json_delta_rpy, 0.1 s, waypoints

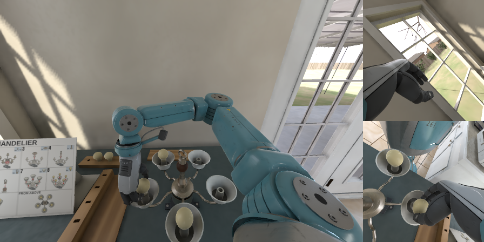R 414 -216 194, 17 -39 -90, -36 83 -43, 35, tips 15 21 124, 21 72 125, 4 71 125. L 535 472 699, 57 0 -82, -82 0 -57, 30, tips 16 -24 124, 21 -69 125, 4 -69 125. Base. Head -54 25. Camera 162 -75 540, 53 -74 -42, -81 -58 0

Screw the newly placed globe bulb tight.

{"right": {"position": {"x": 0.4, "y": 1.0, "z": 0.0}, "rotation": {"roll": 0.3, "pitch": -0.3, "yaw": -52.2}, "grip": 0.22, "thumb": {"thumb_x": 2.0, "thumb_y": 19.8, "thumb_z": -4.9}, "index": {"index_x": -0.7, "index_y": -12.9, "index_z": -3.0}, "middle": {"middle_x": 0.2, "middle_y": -6.6, "middle_z": -2.1}}, "left": {"position": {"x": -0.1, "y": 0.1, "z": 0.0}, "rotation": {"roll": 0.0, "pitch": 0.3, "yaw": 0.0}, "thumb": {"thumb_x": 0.0, "thumb_y": -0.1, "thumb_z": 0.0}, "index": {"index_x": 0.9, "index_y": 0.8, "index_z": 0.0}, "middle": {"middle_x": 0.0, "middle_y": -0.1, "middle_z": 0.0}}, "base": {"forward": -0.1, "left": 0.0, "turn_left": 0.0}, "head": {"pan": 0.5, "tilt": 0.1}}
